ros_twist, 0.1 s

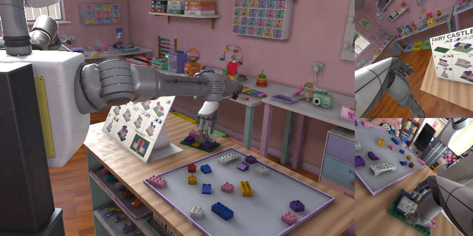R 595 -495 57, 0 0 -100, -86 52 0, 42, tips 14 21 134, 26 78 135, 8 79 135, -11 45 63. L 553 107 315, 0 0 -100, -100 0 0, 104, tips 9 10 133, 25 -112 135, 6 -113 135, -11 -113 131. Base. Camera -726 -490 634, 93 10 -36, 10 -99 0

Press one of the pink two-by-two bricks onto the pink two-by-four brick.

right_twist: {linear: {x: -0.069, y: -0.022, z: 0.120}, angular: {x: 0.00, y: 0.01, z: -0.09}}
right_gripper: {position: 0.053}
right_thumb: {thumb_x: 0.000, thumb_y: 0.000, thumb_z: 0.000}
right_index: {index_x: 0.000, index_y: 0.000, index_z: 0.000}
right_middle: {middle_x: 0.000, middle_y: -0.011, middle_z: -0.008}
right_ring: {ring_x: 0.000, ring_y: -0.003, ring_z: 0.024}
left_twist: {linear: {x: 0.000, y: 0.000, z: 0.000}, angular: {x: 0.00, y: 0.00, z: 0.00}}
left_gripper: {position: 0.104}
left_thumb: {thumb_x: 0.000, thumb_y: 0.000, thumb_z: 0.000}
left_index: {index_x: 0.000, index_y: 0.000, index_z: 0.000}
left_middle: {middle_x: 0.000, middle_y: 0.000, middle_z: 0.000}
left_ring: {ring_x: 0.000, ring_y: 0.000, ring_z: 0.000}
cmd_vel: {linear: {x: 0.000, y: 0.000}, angular: {z: 0.00}}
